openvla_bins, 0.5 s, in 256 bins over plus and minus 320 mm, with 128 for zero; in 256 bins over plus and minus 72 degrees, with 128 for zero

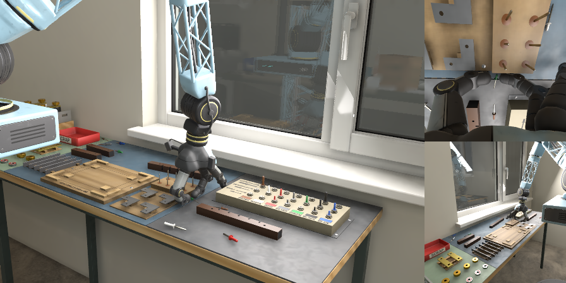R -63 164 1261, -12 92 37, 59 -24 77, 15, tips 0 -20 157, 30 125 156, 0 18 160, -30 125 157. Camera 509, 2 -96 -27

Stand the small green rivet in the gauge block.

129 128 127 128 128 128 4 128 130 127 128 123 132 128 125 127 128 124 131
